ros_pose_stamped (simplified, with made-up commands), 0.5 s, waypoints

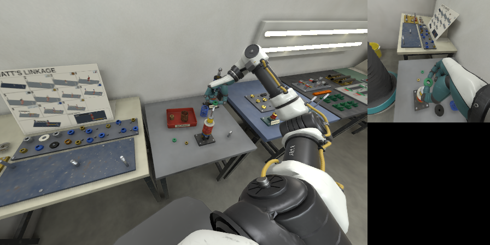R 403 -416 279, -31 30 -90, 71 71 -1, 14, tips 17 21 106, 19 57 108, 7 44 66, -10 42 59, -21 41 53. Base. Head -32 43. Camera 105 -50 636, 56 -39 -74, -53 -85 4
pose: {position: {x: 0.4032, y: -0.4156, z: 0.2793}, orientation: {x: -0.373, y: -0.902, z: -0.081, w: 0.203}}
gripper: {position: 0.0144}
thumb: {thumb_x: 0.0168, thumb_y: 0.0211, thumb_z: 0.1063}
index: {index_x: 0.0185, index_y: 0.0567, index_z: 0.1077}
middle: {middle_x: 0.0065, middle_y: 0.0442, middle_z: 0.0663}
ring: {ring_x: -0.0097, ring_y: 0.0422, ring_z: 0.0589}
little: {little_x: -0.0212, little_y: 0.0412, little_z: 0.0532}
base: {forward: 0.0000, left: 0.0000, turn_left: 0.000}
head: {pan: -0.560, tilt: 0.749}

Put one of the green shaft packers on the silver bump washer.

pose: {position: {x: 0.4025, y: -0.4153, z: 0.2720}, orientation: {x: -0.373, y: -0.902, z: -0.082, w: 0.202}}
gripper: {position: 0.0125}
thumb: {thumb_x: 0.0167, thumb_y: 0.0217, thumb_z: 0.1055}
index: {index_x: 0.0196, index_y: 0.0538, index_z: 0.1068}
middle: {middle_x: 0.0065, middle_y: 0.0444, middle_z: 0.0659}
little: {little_x: -0.0212, little_y: 0.0402, little_z: 0.0542}
head: {pan: -0.558, tilt: 0.749}
